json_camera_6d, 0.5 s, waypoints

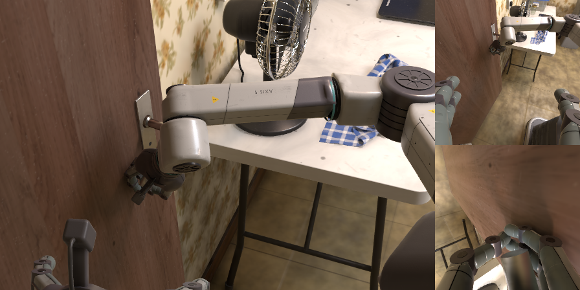R -143 78 1169, -39 32 86, -78 -61 -12, 0, tips 0 -4 144, 12 4 145, -12 4 145. L -93 131 574, 9 -6 99, 99 6 -9, 126, tips 0 75 145, 12 -74 147, -12 -74 147. Camera 1722, -4 -76 -65
{"right": {"position": [-0.143, 0.078, 1.169], "rotation": [-0.489, 0.724, -0.487, -0.782, -0.611, -0.125], "gripper": 0.000, "thumb": [0.000, -0.004, 0.144], "index": [0.012, 0.004, 0.145], "middle": [-0.012, 0.004, 0.145]}, "left": {"position": [-0.093, 0.131, 0.574], "rotation": [0.053, -0.997, -0.064, 0.994, 0.059, -0.090], "gripper": 0.126, "thumb": [0.000, 0.075, 0.145], "index": [0.012, -0.074, 0.147], "middle": [-0.012, -0.074, 0.147]}}

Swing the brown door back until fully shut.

{"right": {"position": [-0.208, 0.055, 1.201], "rotation": [-0.395, 0.749, -0.533, -0.799, -0.566, -0.204], "gripper": 0.000, "thumb": [0.000, -0.005, 0.144], "index": [0.012, 0.005, 0.146], "middle": [-0.012, 0.007, 0.145]}, "left": {"position": [-0.093, 0.131, 0.574], "rotation": [0.054, -0.996, -0.065, 0.994, 0.060, -0.090], "gripper": 0.126, "thumb": [0.000, 0.075, 0.145], "index": [0.012, -0.074, 0.147], "middle": [-0.012, -0.074, 0.147]}}
